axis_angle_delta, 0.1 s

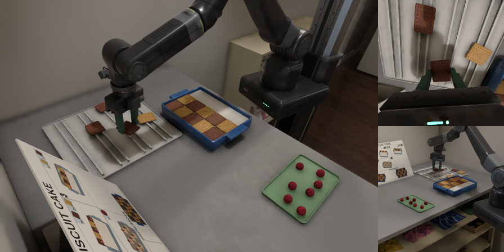R 739 23 917, 4 2 -100, -89 -46 -4, 47. Base. Camera 885 628 1419, -40 -66 -64, -87 49 4

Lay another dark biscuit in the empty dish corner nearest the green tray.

position: -5.9 1.7 1.0; rotation: 0.06 -0.09 0.99 14.1; gripper: 4.4
base: 0.0 0.0 0.0
